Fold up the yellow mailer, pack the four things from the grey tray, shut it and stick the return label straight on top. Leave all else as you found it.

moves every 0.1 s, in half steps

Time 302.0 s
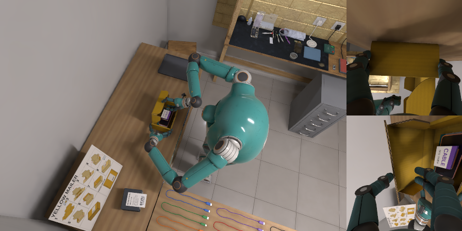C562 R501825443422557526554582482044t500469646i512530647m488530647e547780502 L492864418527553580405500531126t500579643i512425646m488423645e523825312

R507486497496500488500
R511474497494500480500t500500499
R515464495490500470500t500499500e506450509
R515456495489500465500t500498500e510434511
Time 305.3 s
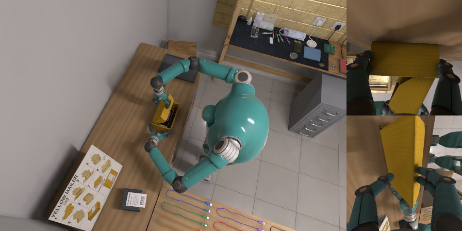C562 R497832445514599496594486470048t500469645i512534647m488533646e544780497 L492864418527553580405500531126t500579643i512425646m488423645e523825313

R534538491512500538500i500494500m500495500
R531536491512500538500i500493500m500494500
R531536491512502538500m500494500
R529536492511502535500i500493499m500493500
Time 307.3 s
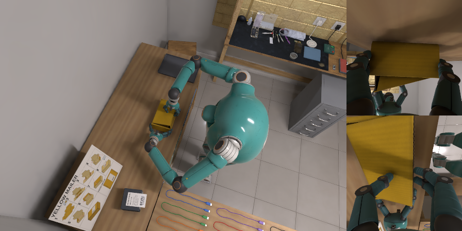C562 R512850441502600499596498471043t500468646i512528646m488527646e550789506 L492864418526553580405500531126t500579643i512425646m488423645e523825312

R503504499488500462500
R504510498489500465500t500503499m500502501
R506516499493500474500
R506520499495500485500
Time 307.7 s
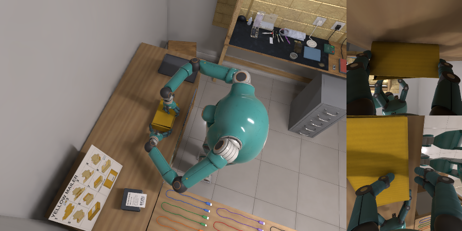C562 R513851441524597493593475472042t500471645i512529646m488530647e548792502 L492864418526553580405500531126t500579643i512425646m488423645e523825312

R507520500499500494500
R506516499t500499500
R503510499t500499500
R503506499 Lt500472508
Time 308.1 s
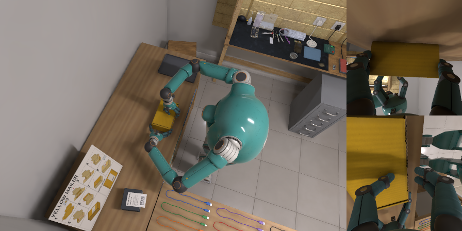C562 R514854440525597492592474472042t500470645i512529646m488530647e548794502 L492864418526553580405500531126t500579643i512425646m488423645e523825312

hold
R500504500t500499501
hold
hold
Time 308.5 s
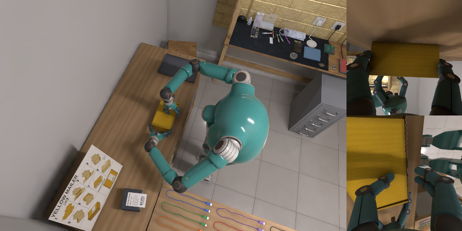C562 R514854440525597492592474472042t500470645i512529646m488530647e548794502 L492864418526553580405500531126t500579643i512425646m488423645e523825312

Rt500498501
Rt500498500
R501496503t500504500i500496500m500495500 Lt500479507i500517505m500514505
R496468514502508501500t500505500 Lt500493503i500506502m500504502
R491440530503518502500i500496500m500495500 Lt500501500i500499500m500499500
R483448553503528502500t500505500i500496500m500495500 Lt500502499i500498499m500498499
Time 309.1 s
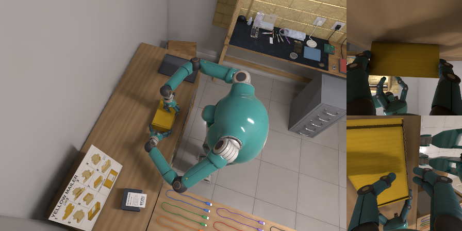C562 R513847443524597492591475466034t500474646i512526646m488526647e549791504 L492864418526553580405500531126t500581642i512424645m488421644e523825312

R477476571504534500500t500505500i500496500m500495500 Lt500502498i500497498m500498498
R478492569504532500500t500505500i500496500m500495500 L497498493t500503497i500496497m500497497
R483496553503526499500t500505500i500496500m500495500e517486525 L494492482t500507494i500492494m500492494
R491498530t500505500i500496500m500495500 L488482459t500506496m500494496
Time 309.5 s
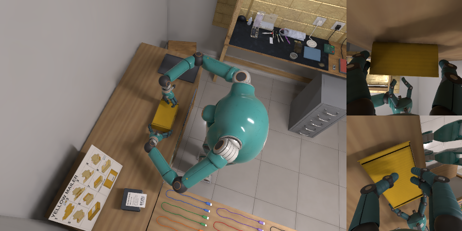C562 R509844457521597489581477446024t500480645i512521646m488520647e554788512 L492864417526553580405500531126t500585639i512419642m488418641e523825311

R496500510502504501500t500505500i500496500m500495500 L484476443t500503499i500495497m500497499
R500502500t500505500i500496500m500495500 L484480450t500500501
Rt500505500i500496500m500495500 L491488469
Rt500505500i500496500m500495500 L495494485
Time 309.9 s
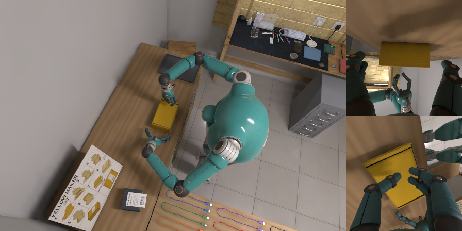C562 R509844458520597490580477444012t500486645i512517646m488514647e554787512 L489860407526553580405500531126t500588638i512414639m488414640e525822306

Rt500505500i500496500m500494500
Rt500505500i500496500m500494500
Rt500505500i500496501m500494500
R501498503500502500500t500504500i500496501m500495500 L500496500500498500500t500494504i500504503m500505503
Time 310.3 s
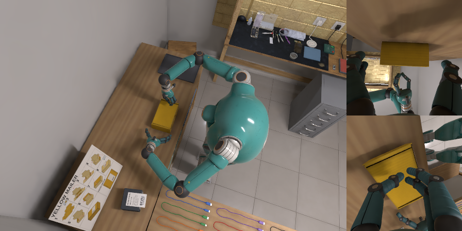C562 R509844458520597490580477444001t500492646i512512647m488508647e554787512 L489859406526553580405500531126t500588638i512414639m488415640e525822305

R503492521503516499500t500503500i500495500 L503474492491486499500t500486507i500511507m500513507
R505484541504530500500i500494500 L504448482484474499500t500486507i500512507
R509478550504538500500i500496500 L508436476480468502500t500489504i500513505m500511504e503422443
R510478551504538500500t500508496i500494497m500493497 L511436474478468501500i500512502m500510502
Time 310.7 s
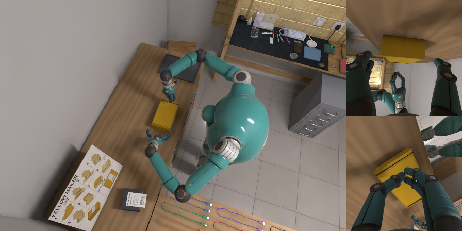C562 R510841465518598489568479430000t500494646i512507647m488505647e559785517 L489851403514561578401502516126t500573645i512426646m488427646e526812297

R509480550504538500500t500514492i500490494m500488494 L512436472479468499500t500497500i500512500m500513500
R508480547504536500500t500521487i500484491m500482490 L511438471479468499500t500497500i500511500m500512500
R505486534503526499500t500522487i500484492m500482490 L512440470479468499500t500494500i500511500m500511500
R503492518503514499500t500515492i500490495m500487493 L512440470479468499500t500489500i500512500m500512500
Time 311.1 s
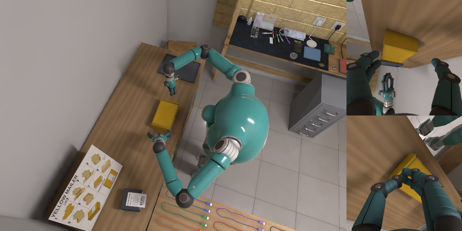C562 R511837474515598488549482414000t500499643i512503644m488502646e565782524 L492837397496573568400502491110t500568646i512441647m488442647e527794289

R502498508t500507496i500496498m500493497 L514440471479468499500t500490500i500512500m500512500
R501498503500502500500t500500499i500501500m500498499 L512442472479470499500t500491500i500511500m500511500
Rt500498500i500502501m500501500 L507460481487478499500t500492500i500512500m500512500
Ri500502501 L504482490494490499500t500492500i500512500m500512500
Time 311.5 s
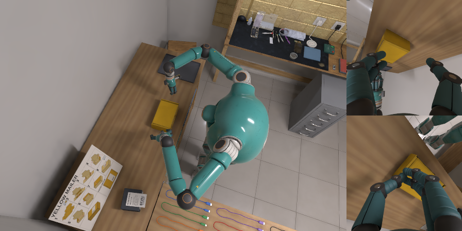C562 R512836476514598488546482413000t500497644i512505645m488504646e566782524 L494826391483581556404500471084t500556646i512455647m488456647e527782287

L500496496t500491500i500512500m500512500
L500498500t500490500i500512500m500512500
Rm500499500 L500500500500500500500t500490500i500512500m500512500
Lt500490500i500511500m500511500
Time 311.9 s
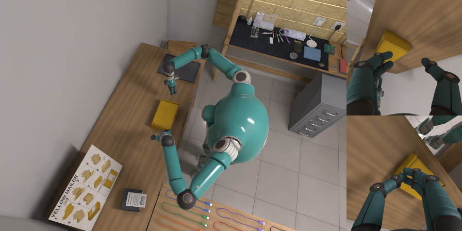C562 R512836476514598488546482413000t500497644i512506646m488504646e566782524 L494826390483582555405500470058t500545646i512469647m488470647e527782287

L500500500t500489500i500505500m500506500
Lt500488500i500504500m500504500
Ri500500501 Lt500488500
Ri500499500 Lt500499499
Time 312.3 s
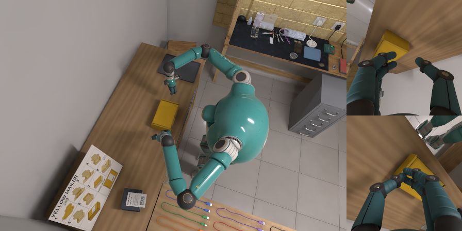C562 R512836475514598488546482413000t500497644i512506646m488504646e566782524 L494826390483582555405500470038t500531646i512476647m488477647e527782287

Lt500494498i500507498m500506498
Lt500497500i500501500m500500499
Lt500496500m500499500 B497503503
B490511511
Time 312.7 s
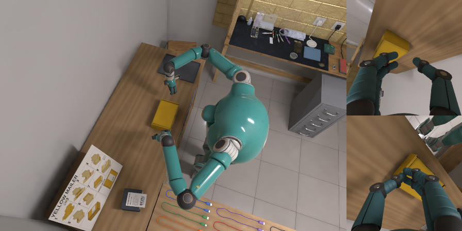C562 R512836475514598488546482413000t500496644i512505646m488504646e566782524 L494826390483582555405500470031t500527645i512479646m488479646e528782286

Lt500494499i500504499m500504500 B481519519
Lt500500501i500499500m500499500 B475524524
Lt500499500 B475524524
B479520520
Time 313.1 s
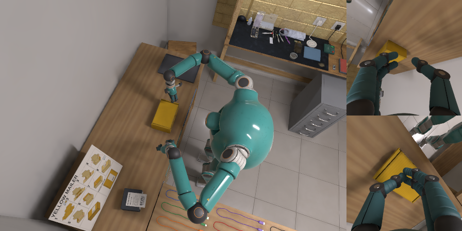C562 R514836457515598489552483416000t500496644i512505646m488504646e564782509 L502826370479582554407500463029t500525646i512479646m488478646e541782270

B488512513
R496504507500500500500
hold
Rt500500499
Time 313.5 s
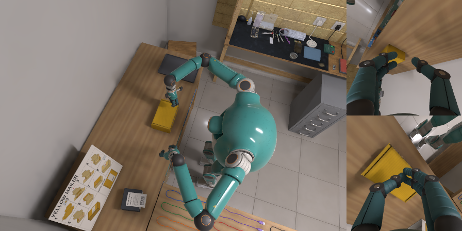C562 R514836451515598490554483417000t500496644i512505646m488504646e563782504 L504826364478582553408500461030t500524645i512477647m488477646e547782265

Rt500500499
Rt500501500
Rt500500501
Rt500501500
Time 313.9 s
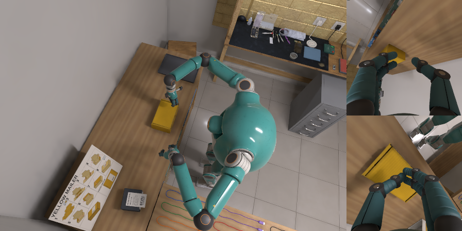C562 R514836451515598489554483417000t500496644i512505646m488504646e563782505 L504826365478582553408500461030t500524645i512477647m488477646e546782265

hold
hold
hold
hold
L496502500503496499500
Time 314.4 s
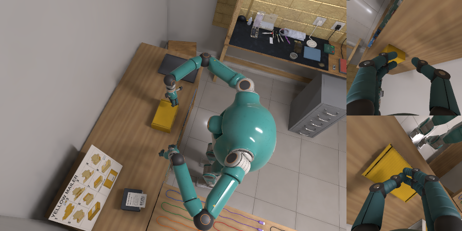C562 R514836451515598489554483417000t500496644i512505646m488504646e563782505 L504826365478582553408500461030t500524645i512477647m488477646e546782265

L484502499507488497500
L473504497512480496500
L464506494520474494500
L453508489526466493500
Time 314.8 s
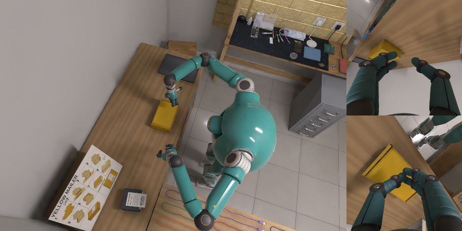C562 R514836451515598489554483417000t500496644i512505646m488504646e563782505 L499826364473578557414507450030t500524645i512477647m488477646e548783264

L442508483529460492500e517504487
L436510474534454491500e519502488
L429514463540450489500e526504485
L425514451542448489500e529508483
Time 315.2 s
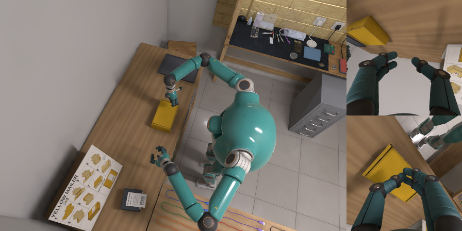C562 R514836451515598489554483417000t500496644i512505646m488504646e563782505 L484828359459565564436529429030t500524645i512477647m488477646e552784261

L426516437544448490500e529506483
L431518426547448492500e528506485
L438514414549450493500e535502482
L449512404551456494500e533502485
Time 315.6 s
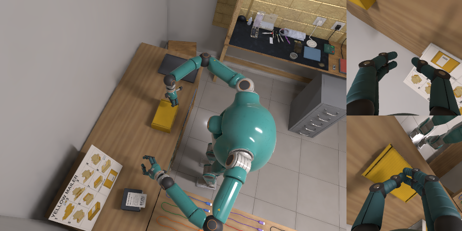C562 R514836451515598489554483417000t500496644i512505646m488504646e563782505 L469831344438547564468558426030t500524645i512477647m488477646e558785258

L460514397553460495500e534504483
L472514393552466497500e536504484
L484510393548472499500e532502487
L501508400546480498500e528500489
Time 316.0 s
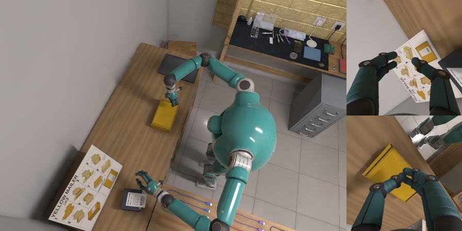C562 R514836451515598489554483417000t500496644i512505646m488504646e563782505 L462833322424526560486584447030t500524645i512477647m488477646e565784255

L513506404544486497500e531498489
L523502413541492495500e531496489
L532504423538498496500e524498492
L538502432534502495500e520492494
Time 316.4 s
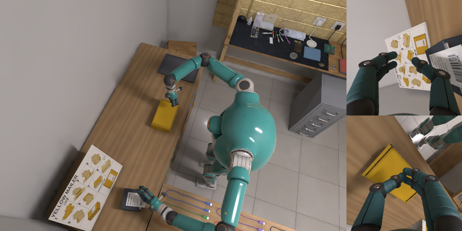C562 R514837451516598489554483417000t500496644i512505646m488504646e563782505 L466834302421510560493596474030t500524645i512477647m488477646e571784252

L540498443529504495500e518492494
L540500452526506493500e518496494
L537504459521506492500e512500496
L531498470518506494500e511494497
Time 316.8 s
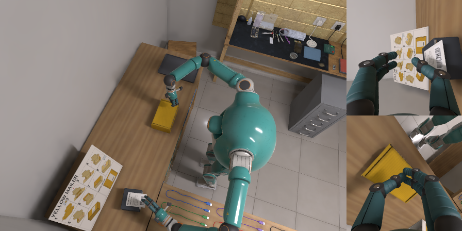C562 R514837451516598489554483417000t500496644i512505646m488504646e563782505 L475834291424502564497600493030t500524645i512477647m488477646e575782251

L525498478512506496500e508496498
L518500486508504495500
L510500492504502498500
hold
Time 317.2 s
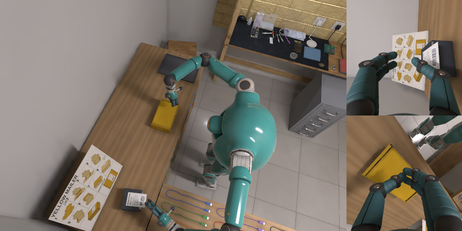C562 R514836451515598489554483417000t500496644i512505646m488504646e563782505 L479833288426500567500600500030t500524645i512477647m488477646e576781251

L500500500
hold
hold
L499532497
L499566497
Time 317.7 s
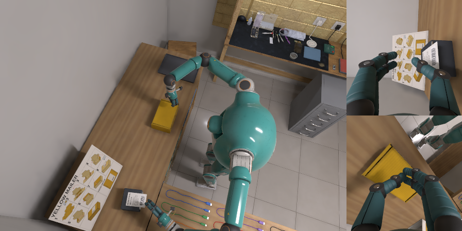C562 R514836451515598489554483417000t500496644i512505646m488504646e563782505 L479836288426500567500600499030t500524645i512477647m488477646e576783251

L499582497
L496578500502502501500
L486570510
L475558522
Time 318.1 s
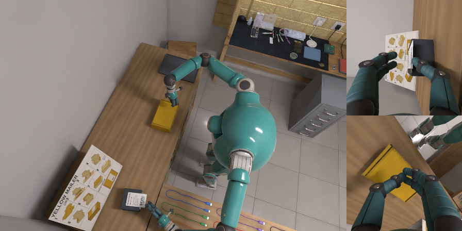C562 R514836451515598489554483417000t500496644i512505646m488504646e563782505 L478852288426499568499600501030t500524645i512477647m488477646e574801254

L469534528
L469512528
L476502520
L484500514
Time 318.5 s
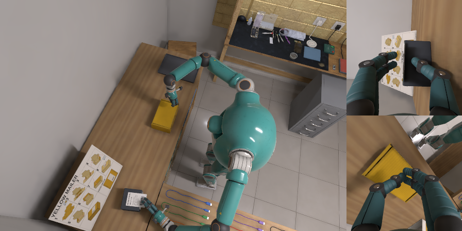C562 R514836451515598489554483417000t500496644i512505646m488504646e563782505 L471857294426499568499600501030t500524645i512477647m488477646e570807257

hold
L499500502
hold
hold
Lt500497500i500504500m500503500
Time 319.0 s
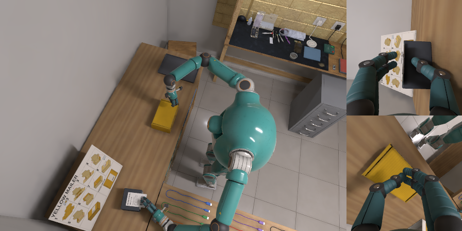C562 R514836451515598489554483417000t500496644i512505646m488504646e563782505 L471857295426499568500600500030t500524645i512477647m488477646e570808257

Lt500496500i500505500m500504500
Lt500496500i500505500m500504500
Lt500496500i500505500m500504500
Lt500496500i500505500m500504500
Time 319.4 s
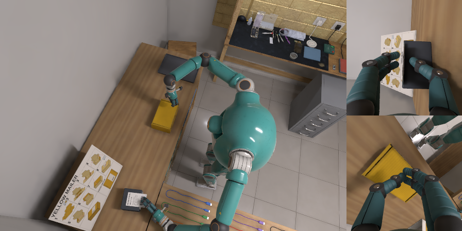C562 R514836451515598489554483417000t500496644i512505646m488504646e563782505 L471857295426499568500600500021t500520645i512483647m488481646e570807257

Lt500496500i500505500m500504500
Lt500496500i500505500m500504500
Lt500496500i500505500m500504500
Lt500496500i500505500m500504500
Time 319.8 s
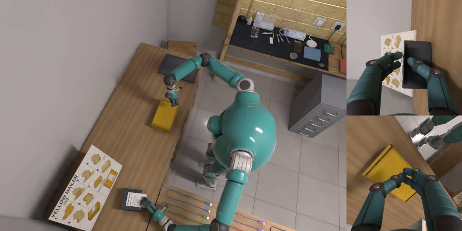C562 R514836451515598489554483417000t500496644i512505646m488504646e563782505 L471857295426499568500600500010t500514645i512489647m488486646e570807257

Lt500496500i500505500m500504500
Lt500496500i500505500m500504500
Lt500496500i500500499m500504500
Lt500496500m500504500
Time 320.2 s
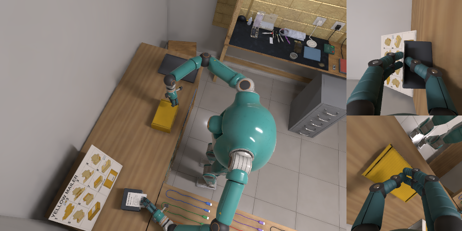C562 R514836451515598489554483417000t500496644i512505646m488504646e563782505 L471857294426499568499600500002t500510645i512491647m488490647e570807257

Lt500496500m500505500
Lt500500501i500501500m500501500
Lt500498499i500504499m500503499
Lt500494497i500507498m500506497
Lt500490494i500510496m500510495
Li500510496
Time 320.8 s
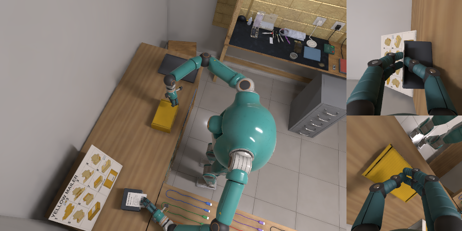C562 R514836451515598489554483417000t500496644i512505646m488504646e563782505 L471857295426499568499600500000t500506644i512492646m488492646e570807257

Lt500490495i500510496m500510496
hold
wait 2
R478502520500504500500 L500484500i500510496
R457504539500506500500 L500466500
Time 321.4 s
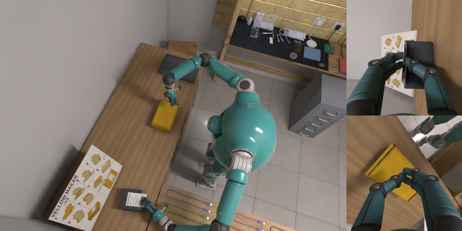C562 R511837454515598489552483416000t500496644i512505646m488504646e563782504 L471855294426500567500600500000t500507644i512493646m488493646e570806257

R449502548500506500500 L500446500
R449502548500508500500 L498426503i500506497m500506497
R451502548500508500500 L500410523t500484493i500504498m500504498
R454508544500506500500 L505424545t500487494i500506497m500506497
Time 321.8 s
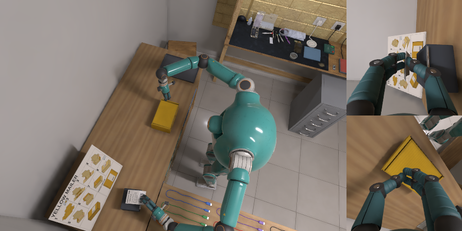C562 R500837464515598488548482414000t500496644i512505646m488504646e560782501 L471840298426500567500600500000t500509646i512496645m488496645e572795253

R467506531502504501500 L501440574i500507497m500507497
R483502515 L502462595e498488499
R494500506 L504476606e496512502
L502482610
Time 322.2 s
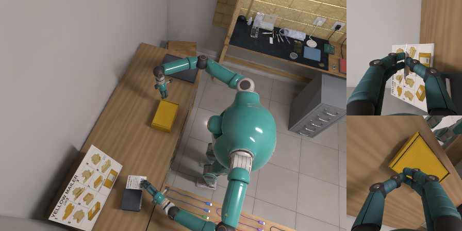C562 R497838468515598488547483413000t500496644i512505646m488504646e559782499 L472832318426500567500600500000t500509646i512496644m488496645e573791252

L498490609499502497500
R500498500499502502500 L491488610499504497500
R500500500 L483492610499504497500
R500502500500500500500 L477494608500504496500
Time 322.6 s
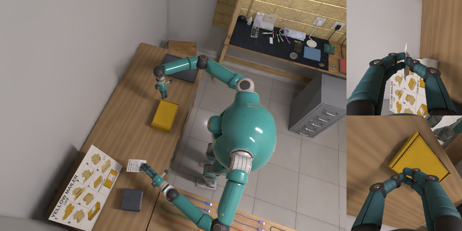C562 R497838467514598488546483413000t500496644i512505646m488504646e559782500 L469830342428501569502600500000t500509646i512496644m488496645e570806257

L471496607499506494500
R500500500 L468498605
L467500606498504496500
L469500606499504494500
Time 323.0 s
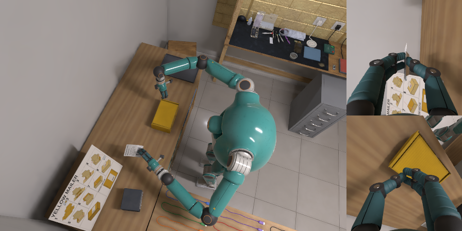C562 R497838467514598488546483413000t500496644i512505646m488504646e559782500 L463829365431504572505600499000t500509646i512496644m488496645e561826271

L480498608500504496500
L493500609499504497500
L510500608498504496500
L523500606499504494500
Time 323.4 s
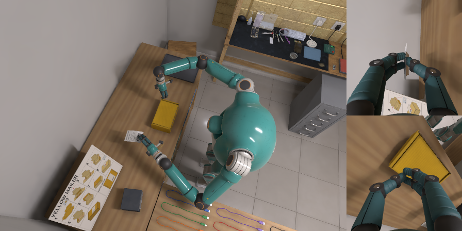C562 R497838467514598488546483413000t500496644i512505646m488504646e559782500 L463829388433507574508600498000t500509646i512496644m488496645e555841292

L536500605
L545500601499504497500
L552502598499504497500
L557504594500504496500
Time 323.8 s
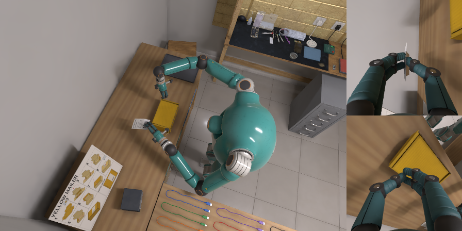C562 R497838467514598488546483413000t500496644i512505646m488504646e559782500 L473830410435508576510599498000t500509646i512496644m488496645e558851312

L564510590499504494500
L570512584498504496500
L578516579499504497500
L581520574500504496500
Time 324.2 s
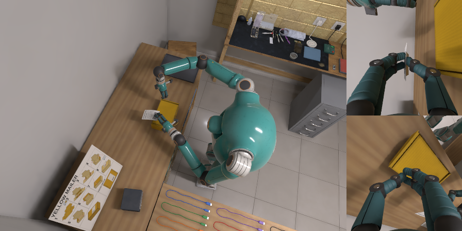C562 R497838467514598488546483413000t500496644i512505646m488504646e559782500 L486832426437511577513599497000t500509646i512496644m488496645e567857329

L583518571500506496500
L583518571499506497500t500489495i500508497m500508497
L584520574498504496500
L578518568498504496500
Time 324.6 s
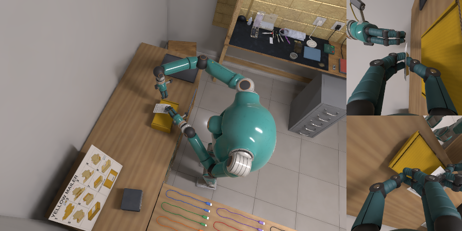C562 R497838467514598488546483413000t500496644i512505646m488504646e559782500 L506837443441513579516599495000t500509646i512497645m488496645e581860341

L552510544
L523506519501502498500
hold
hold
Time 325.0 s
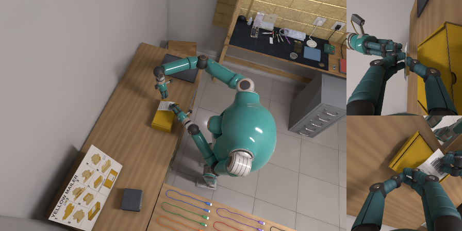C562 R497838467514598488546483413000t500496644i512505646m488504646e559782500 L511838447442513580517599496000t500509646i512497645m488496645e587860346

hold
hold
R490512470 L495510497496502488500
R480528441 L490520494493502474500
